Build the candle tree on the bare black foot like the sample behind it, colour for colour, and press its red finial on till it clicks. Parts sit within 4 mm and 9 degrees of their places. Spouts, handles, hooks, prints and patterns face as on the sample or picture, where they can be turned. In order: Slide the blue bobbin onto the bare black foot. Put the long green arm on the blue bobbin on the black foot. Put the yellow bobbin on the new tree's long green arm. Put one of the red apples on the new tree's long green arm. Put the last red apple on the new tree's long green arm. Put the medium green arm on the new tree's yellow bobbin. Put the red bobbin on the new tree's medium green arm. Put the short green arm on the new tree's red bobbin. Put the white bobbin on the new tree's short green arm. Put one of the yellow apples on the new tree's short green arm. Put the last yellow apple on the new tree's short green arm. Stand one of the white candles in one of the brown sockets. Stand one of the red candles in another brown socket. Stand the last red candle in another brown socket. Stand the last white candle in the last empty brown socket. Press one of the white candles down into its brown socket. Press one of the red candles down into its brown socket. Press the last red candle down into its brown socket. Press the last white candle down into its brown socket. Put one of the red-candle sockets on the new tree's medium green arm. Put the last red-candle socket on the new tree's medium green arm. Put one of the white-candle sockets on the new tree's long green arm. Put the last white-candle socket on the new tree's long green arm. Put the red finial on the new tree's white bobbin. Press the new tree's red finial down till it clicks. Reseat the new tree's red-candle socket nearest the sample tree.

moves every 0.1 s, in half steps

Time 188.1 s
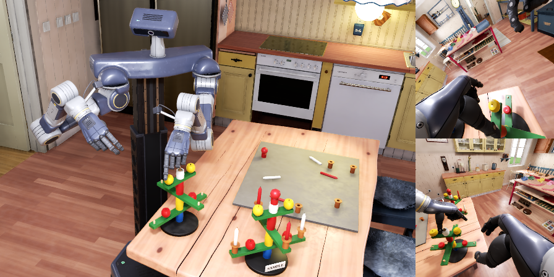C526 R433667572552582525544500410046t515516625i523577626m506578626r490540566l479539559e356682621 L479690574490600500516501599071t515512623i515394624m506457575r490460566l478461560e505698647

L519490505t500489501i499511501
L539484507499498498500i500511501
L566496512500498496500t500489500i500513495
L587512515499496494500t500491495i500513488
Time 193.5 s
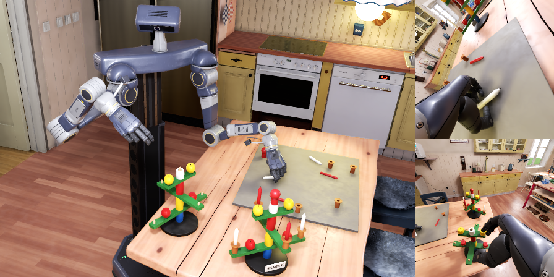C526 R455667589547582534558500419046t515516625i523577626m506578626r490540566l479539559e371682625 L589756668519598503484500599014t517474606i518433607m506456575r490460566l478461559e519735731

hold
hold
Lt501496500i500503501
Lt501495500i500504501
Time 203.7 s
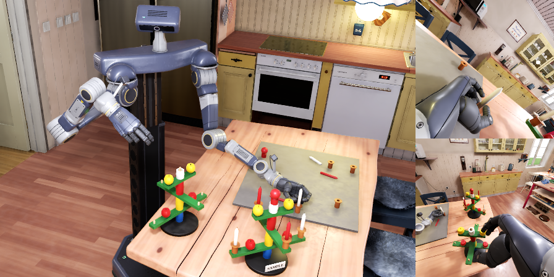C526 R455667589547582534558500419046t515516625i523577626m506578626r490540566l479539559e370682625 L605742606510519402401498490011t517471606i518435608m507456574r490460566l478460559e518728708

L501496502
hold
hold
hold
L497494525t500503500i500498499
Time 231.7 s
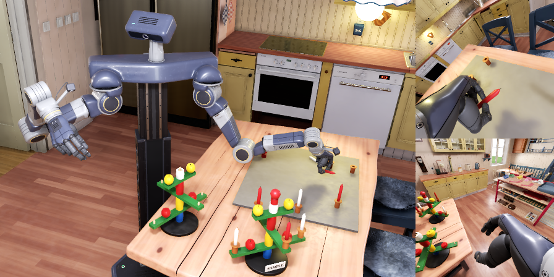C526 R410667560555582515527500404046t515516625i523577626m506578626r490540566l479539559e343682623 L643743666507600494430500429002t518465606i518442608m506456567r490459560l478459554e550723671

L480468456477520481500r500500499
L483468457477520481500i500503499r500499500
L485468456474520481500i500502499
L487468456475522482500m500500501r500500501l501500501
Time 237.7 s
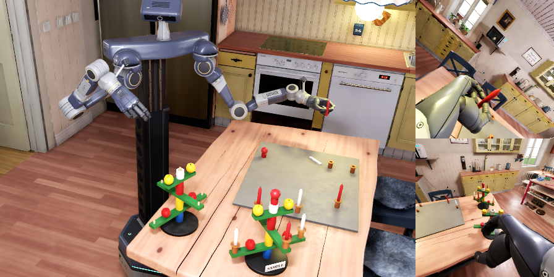C526 R445667640550582529551500414046t515516625i523577626m506578626r490540566l479539559e364682677 L661703745518518403402499481002t518465606i519443607m506456568r490459561l479460555e550722781

B474565424
B474565424
B475563425
B475562427
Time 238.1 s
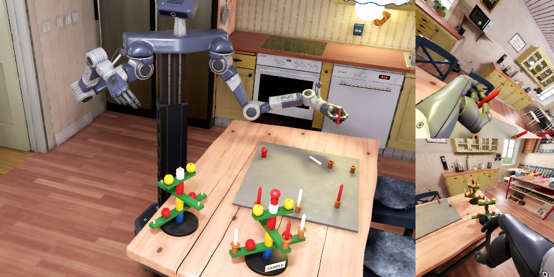C526 R433667669555582517530500405046t515516625i523577626m506578626r490540566l479539559e363682724 L667704720495518402400499504002t518465606i519443607m506456568r490459561l479460555e568722781

L500500500 B476559430
B477556434
B479552439
B480547444
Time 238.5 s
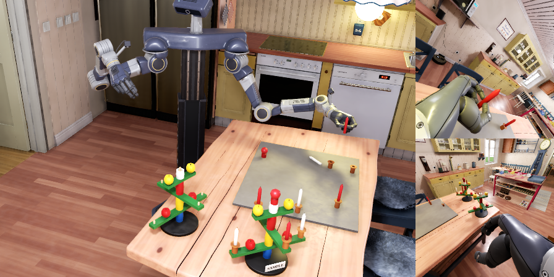C526 R429667695557582506510500401046t515516625i523577626m506578626r490540566l479539559e372682764 L669704699476518405403499524002t518465606i519443607m506456568r490459561l479460555e584722778

B482541450
B484536457
B487530465
B490522473
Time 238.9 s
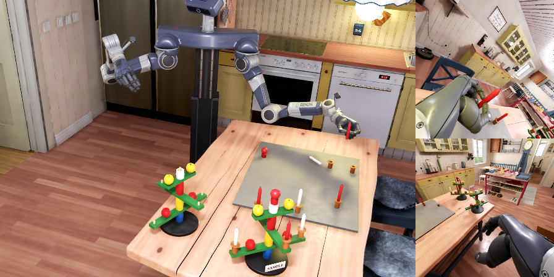C526 R429667712557582498498500400046t515516625i523577626m506578626r490540566l479539559e381682789 L667704685464518408407499536002t518465606i519443607m506456568r490459561l479460555e594722774

B493515481
B496508490
hold
hold
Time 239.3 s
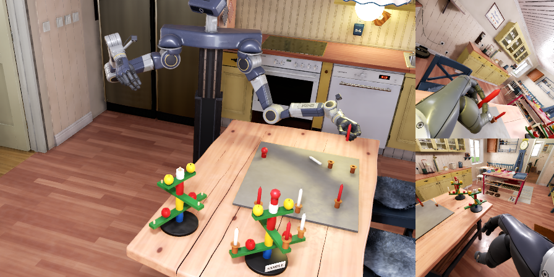C526 R429667715557582497495500400046t515516625i523577626m506578626r490540566l479539559e384682796 L666704682462518409408499539002t518465606i519443607m506456568r490459561l479460555e596722773

hold
hold
hold
L502524503
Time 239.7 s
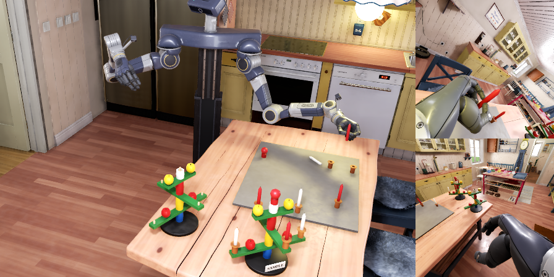C526 R428667715558582497495500400046t515516625i523577626m506578626r490540566l479539559e384682796 L666704682462518409408499539002t518465606i519443607m506456568r490459561l479460555e596722773

L501550502
L503574501500502500500
L503590501
L504596502500502500500
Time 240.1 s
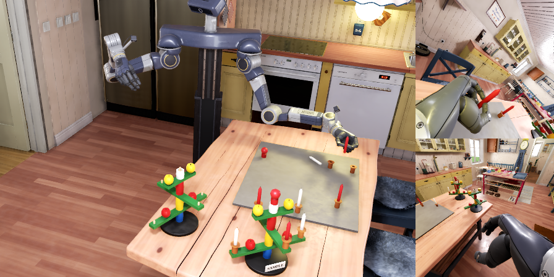C526 R428667715558582497495500400046t515516625i523577626m506578626r490540566l479539559e384682796 L666719682461518410408499540002t518465606i519443607m506456568r490459561l479460555e594723774

L504592502500502500500
L502570503
L502546503i500503499
L499522503t501496499m500500499r500500499l500500499
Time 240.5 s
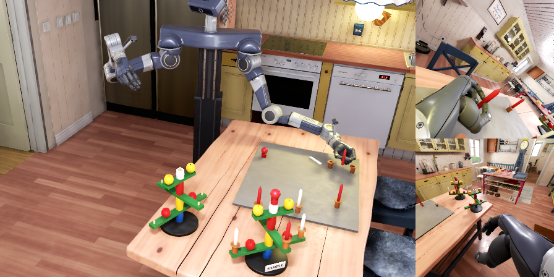C526 R428667715557582497495500400046t515516625i523577626m506578626r490540566l479539559e384682796 L667736682460518410409499540002t518465606i518443608m506456568r490459560l479460555e594723774

Lt501497499i500502499
hold
L501498502m500500501
Lr500500501l500500501
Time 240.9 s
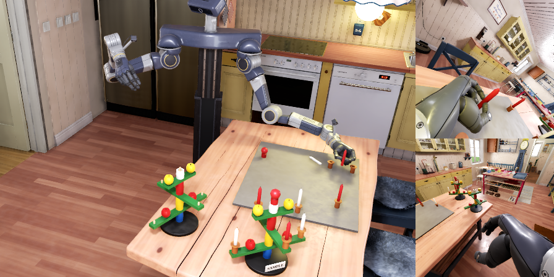C526 R428667715558582497495500400046t515516625i523577626m506578626r490540566l479539559e384682796 L667736682460518410409499540001t518465607i518442608m506456567r490459560l479460554e594723774

hold
L498498504
L486500520
L475502536499502498500
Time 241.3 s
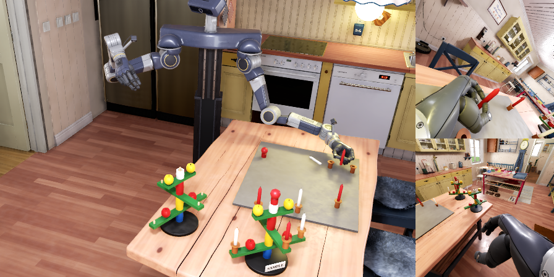C526 R428667715557582497495500400046t515516625i523577626m506578626r490540566l479539559e384682796 L665737685460518410409499541001t518465607i518442608m506456568r490459561l478460555e593724775

L468504548497502499500
L466504551497500499500
L469508542497500499500
L478510530
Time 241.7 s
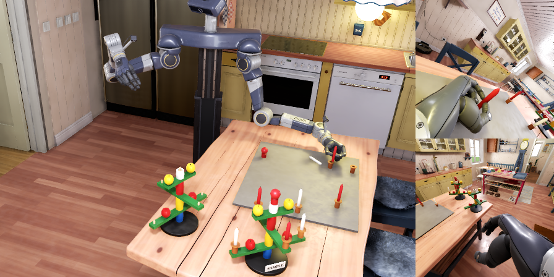C526 R428667715558582497495500400046t515516625i523577626m506578626r490540566l479539559e384682796 L659738694460517410409500540001t518465607i518442608m506456568r490459561l478460555e585730781

L489508516499500498500
hold
hold
hold
hold
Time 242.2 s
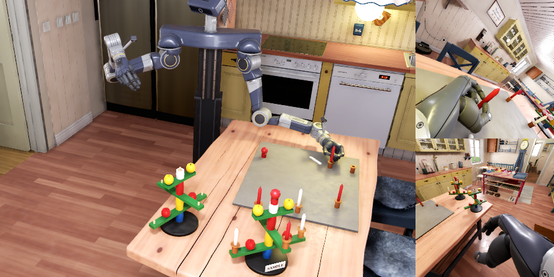C526 R428667715558582497495500400046t515516625i523577626m506578626r490540566l479539559e384682796 L658739696460517410409501540001t518465607i518442608m506456568r490459561l478460555e583731783

L502502503501502497500
L501504502
L501506502500500500500
L499508503
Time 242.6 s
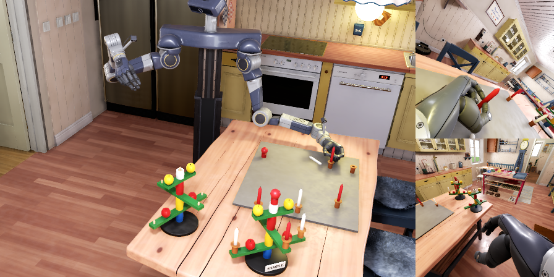C526 R428667715558582497495500400046t515516625i523577626m506578626r490540566l479539559e384682796 L658740696460518410409502541001t518465607i518442608m506456568r490459561l478460555e583731783

L499508503
hold
Lt499498499
hold
Lt499497499i501503499r500500499
Lt499498499
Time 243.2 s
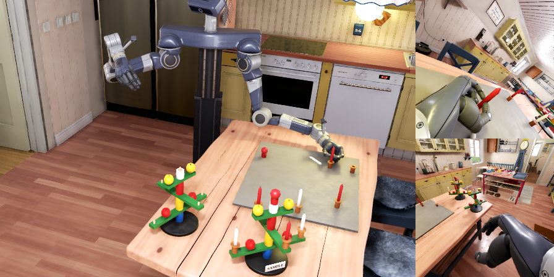C526 R428667715558582497495500400046t515516625i523577626m506578626r490540566l479539559e384682796 L658741696460518410409502541001t518465607i519442608m506456568r490459560l478460555e583731783

Lt500499500i500501500r500500499
Lt500501500i499499500r500500501
Lt500502500i499497500r500500501
Lt500504500i499496499
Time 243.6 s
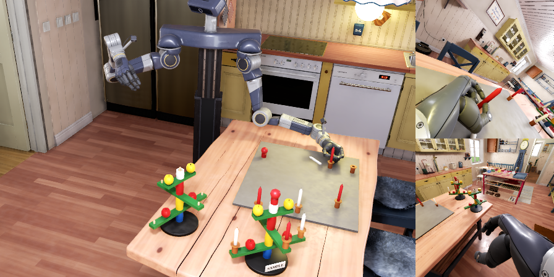C526 R428667715558582497495500400046t515516625i523577626m506578626r490540566l479539559e384682796 L658741696460518410409502541004t518467607i518440608m506456568r490459561l478460555e583731783

Lt500505500i499496500
Li500496500m500500502r500500502l500500502
Li500497500m500501504r500501503
Lt499500500r500502503
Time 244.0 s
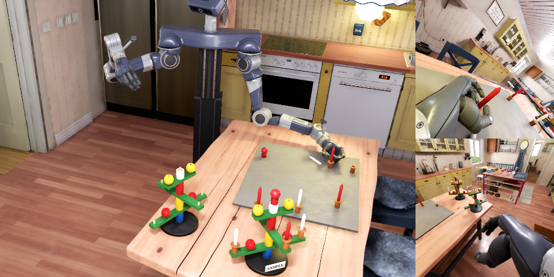C526 R428667715558582497495500400046t515516625i523577626m506578626r490540566l479539559e384682796 L658741696460518410409502541010t518471607i518436607m506456571r490459563l478460557e583731783

Lt499500500m500500504r500501503l500500502
hold
Ll501501502
Lm500500501r500500501
R500496504 L501498506t499503500i499497500
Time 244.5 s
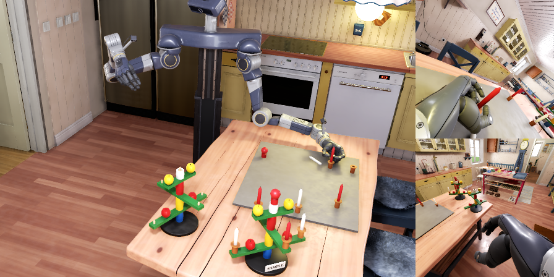C526 R428667715558582497495500400046t515516625i523577626m506578626r490540566l479539559e384682796 L658741696460518410409502541010t518471607i518435607m506456574r490460566l479460559e583731783

R501478509497500499500 L509496523
R501456521493500500500 L518490541t500503500
R502440541484500500500 L521478550502504499500
R504430563475500501500 L520470549505510497500
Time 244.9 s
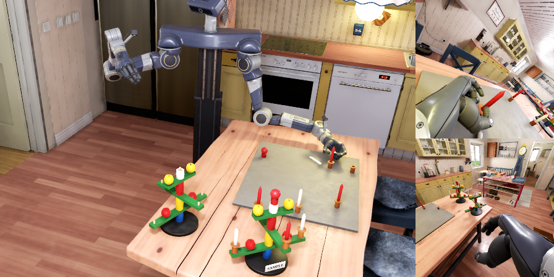C526 R428661717558582494495496400046t515516625i523577626m506578626r490540566l479539559e383680797 L660740701460518410409502541015t517474607i517432608m506456574r490460566l479461559e585731784

R504430580471500502500e494502548 L513464532512520493500
R503438585468500501500 L505466516518528491500
R502446583468500501500 L500470507519530489500
R503454578471498502500 L499474503518530487500
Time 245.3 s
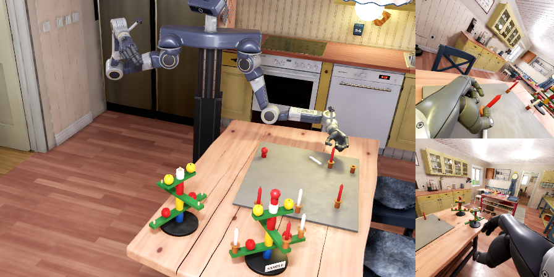C526 R429645736556578472495470405046t515516625i523577626m506578626r490540566l479539559e383682808 L662732708445532422419502558015t517474607i517432608m506456574r490460566l479461559e595726783

R502468562477498500500 L498478501519530486500
R502480541486500499500 L497480499518530484500
R499490522493500500500 L495480499516532483500
R498496508497498499500 L495482499514532484500
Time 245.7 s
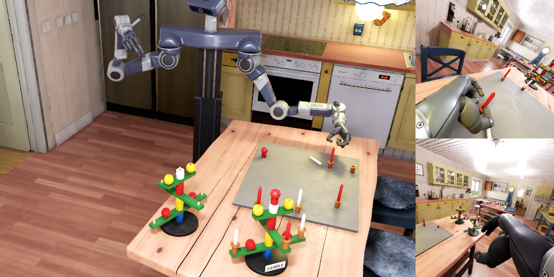C526 R430640745555574462495458409046t515516625i523577626m506578626r490540566l479539559e384685812 L661728708434548442435502576015t517474607i517432608m506456574r490460566l479461559e606718782

L495484499513530483500
L493484497512530481500
L493484497512530481500
R499500503 L492484498511530479500
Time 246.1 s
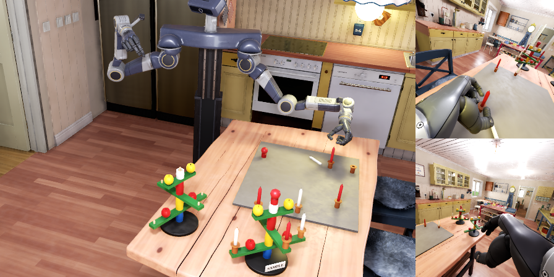C526 R430640745556574463496458410046t515516625i523577626m506578626r490540566l479539559e384686812 L660726708431562464454501589015t517474607i517432608m506456574r490460566l479461559e615709779

L491486496508530479500
L491488496508530479500
L491490496506530480500
L489490497505530478500
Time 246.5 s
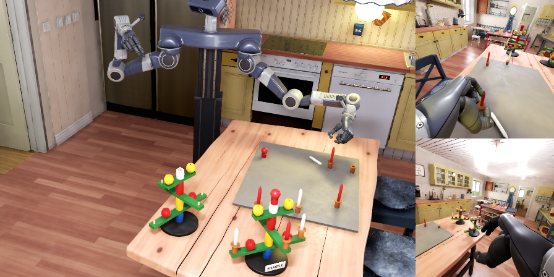C526 R430640745556574463496458410046t515516625i523577626m506578626r490540566l479539559e384686812 L658724708436575484477501597015t517474607i517432608m506456574r490460566l479461559e620700776

L490490499503530477500
L490492499503530477500
L489494497503530477500
L487494498501530478500
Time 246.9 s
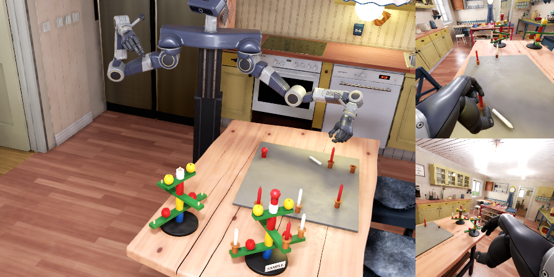C526 R430640745556574463496458410046t515516625i523577626m506578626r490540566l479539559e384686812 L656723707448585499500501600015t517474607i517432608m506456574r490460566l479461559e622694773

L488494500498532478500
L488496500496532479500
L488498500496530479500
L488500500494530478500
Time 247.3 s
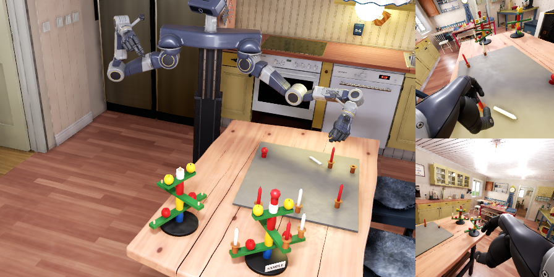C526 R430640745556574463496458410046t515516625i523577626m506578626r490540566l479539559e384686812 L655723707461592508521501598015t517474607i517432608m506456574r490460566l479461559e622692770

L488502500494530478500
L487504501492530479500e498508504
L487506501490530480500
L488508503490530480500
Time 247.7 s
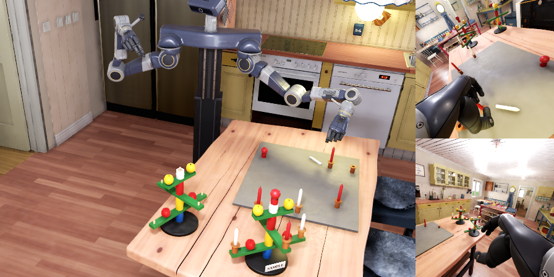C526 R430640745556574463496458410046t515516625i523577626m506578626r490540566l479539559e384686812 L653724707482598509546501589015t517474607i517432608m506456574r490460566l479461559e621694771

L488510503489530481500
L489512502487530482500
L489516502487530482500
L490522503485530483500
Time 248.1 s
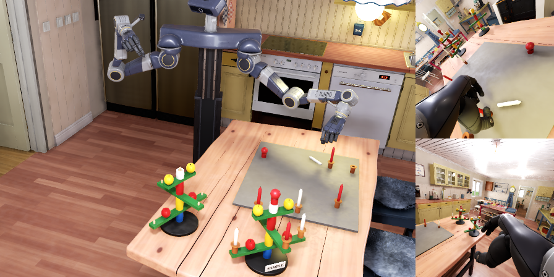C526 R430640745556574463496458409046t515516625i523577626m506578626r490540566l479539559e384686812 L651727707498600502566500575015t517474607i517432608m506456574r490460566l479461559e619698772

L490530503484530486500
L490540503484530486500
L492556502484528486500
L494568501486524488500
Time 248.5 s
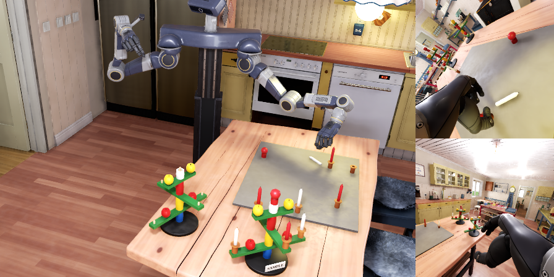C526 R430640745556574463496458410046t515516625i523577626m506578626r490540566l479539559e384686812 L649737706508599489581500558015t517474607i517432608m506456574r490460566l479461559e616704774

L496564500490516495500
L498548501
L498524501499502498500
hold
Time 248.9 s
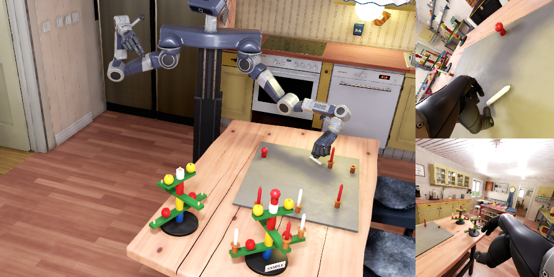C526 R430640745556574463496458409046t515516625i523577626m506578626r490540566l479539559e384686812 L649748706510598484585500552015t517474607i517432608m506456574r490460566l479461559e614707775

L499498503500500500500
hold
hold
L486516508
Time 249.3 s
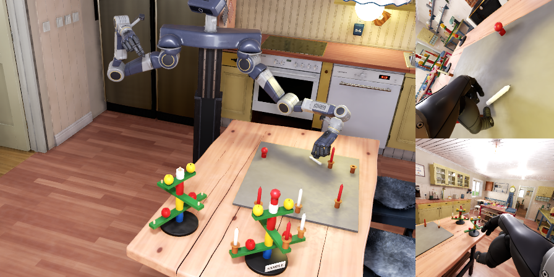C526 R430640745556574463496458410046t515516625i523577626m506578626r490540566l479539559e384686812 L649748706510598484585500552015t517474607i517432608m506456574r490460566l479461559e614707775

L476534515
L480540512
L491536505
L497522502
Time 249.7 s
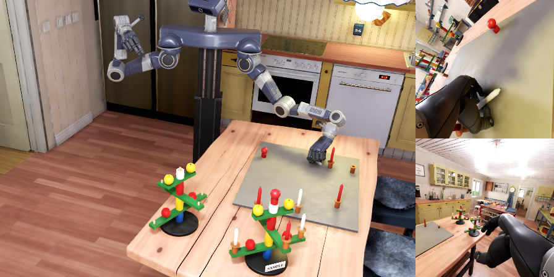C526 R430640745556574463496458410046t515516625i523577626m506578626r490540566l479539559e384686812 L645756708510598484585500552015t517474606i517432607m506456574r490460566l479461559e610713778

hold
hold
Lt500495500i500504501
L499504503
hold
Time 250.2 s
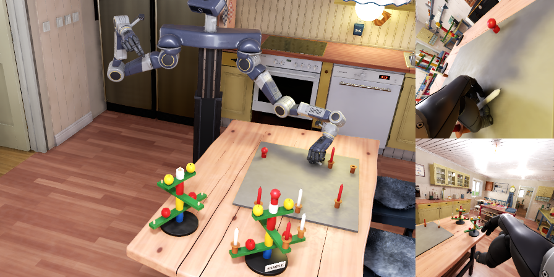C526 R430640745556574463496458410046t515516625i523577626m506578626r490540566l479539559e384686812 L645756708510598484585500552010t517470606i518435607m506456574r490460566l479461559e610713778

Li500504501
Lt500498500i500504501
Li500504501
Lt500497500i500504501
Li500504501
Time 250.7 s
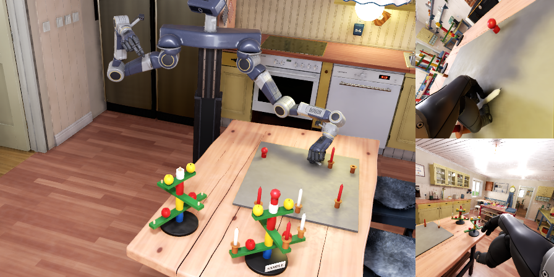C526 R429640745556574463496458410046t515516625i523577626m506578626r490540566l479539559e384686812 L645756708510598484585500552005t517468606i518439607m506456574r490460566l479461559e610713778

Lt500497500i500504501
Lt500497500i500504501
Lt500501499i500501500
Lt501499498i501502499m500500498r500499498l500500499
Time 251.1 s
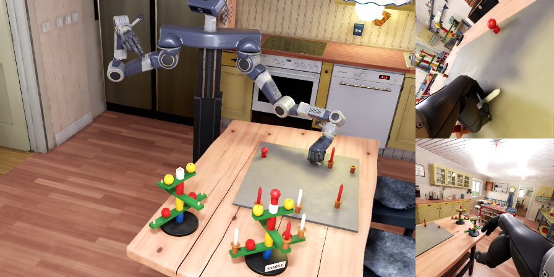C526 R429640745556574463496458410046t515516625i523577626m506578626r490540566l479539559e384686812 L645756708510598483585500552002t517466607i518442608m506456574r490460566l479461559e610713778

Lt501498498i501503498m500500497r500500497l500500497
Lt501497499m500500497
Lm500500497r500500497l501500497
Li500503500m500500497r500500497
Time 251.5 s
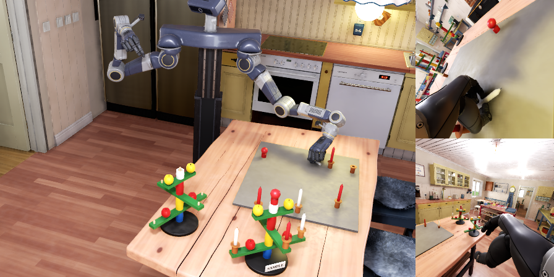C526 R430640745556574463496458410046t515516625i523577626m506578626r490540566l479539559e384686812 L645756708509598484585500552002t518466606i519442606m506456571r490460563l479461556e610713778

Lm500500497r500500497l500499498
Lt500497499m500500497r500500497l500500498
Lm500500497l500499498
L502492503
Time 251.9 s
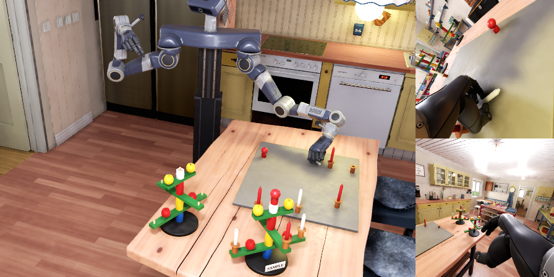C526 R429640745556574463496458410046t515516625i523577626m506578626r490540566l479539559e384686812 L645756708509598484585500552001t518465606i519442607m506456567r491460559l479460554e610713778

L502470503m500499498r499499499l500499499
L504438500501496502500
L507412500504490502500t500498499m500499500r499498500
L510404501508482505500m500501502r500499501l500500501
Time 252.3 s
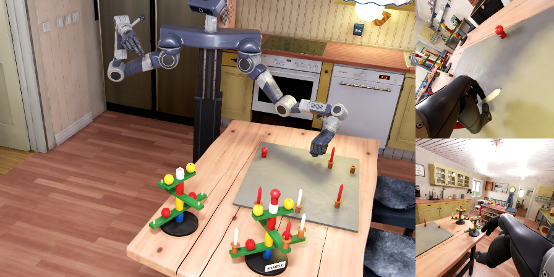C526 R430640745556574463496458409046t515516625i523577626m506578626r490540566l479539559e384686812 L646744708509599486583500555002t517466606i518443607m506455565r490459558l478459553e612710777

L516412500512474509500
L520426497514470512500r500500501l500501502
L520440497513470513500
L521450499513470513500
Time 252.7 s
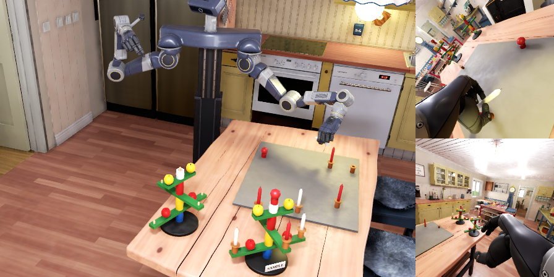C526 R430640745556574463496458410046t515516625i523577626m506578626r490540566l479539559e384686812 L650727707503600497570500572001t517466606i519443607m506456567r490459560l478460554e617702773

L522458501513468513500e520464495
L521462499511468514500
L522466501509468515500
L522470501509468515500
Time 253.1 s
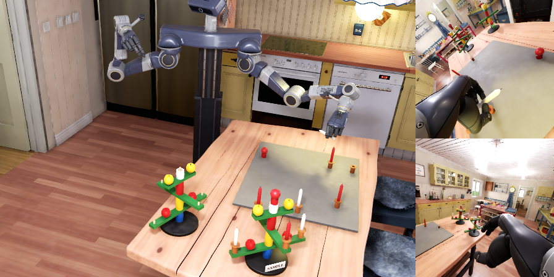C526 R430640745556574463496458410046t515516625i523577626m506578626r490540566l479539559e384686812 L654719707491599505550500587001t517466606i519443607m506456567r490459560l478460555e621694771

L522474501508470514500
L520476502507470515500
L520478502505468516500
L522480501503468517500
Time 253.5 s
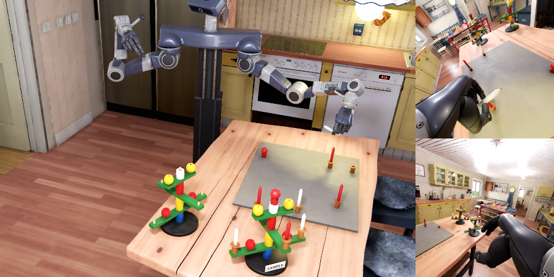C526 R430640745556574463496458410046t515516625i523577626m506578626r490540566l479539559e384686812 L658714707478597507528499596001t517466606i519443607m506456567r490459560l478460555e623689771

L523480503504468518500
L521482504503468517500
L521484504501470518500
L521486504500470519500
